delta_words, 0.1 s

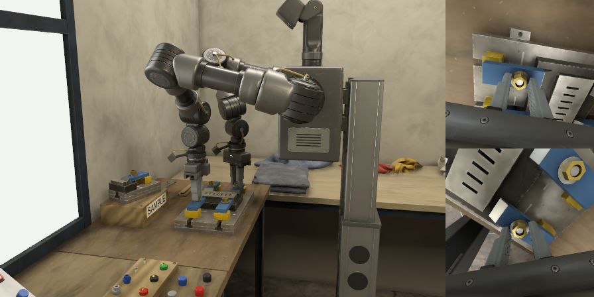R 48 446 1495, 0 100 0, -59 0 81, 29. L -93 446 1345, 0 100 0, 31 0 95, 26. Base. Camera 542, 0 21 98, 100 1 0

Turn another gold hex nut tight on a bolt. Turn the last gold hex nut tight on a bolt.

R right 0 ccw 1 open 4 L right 0 ccw 1 open 5
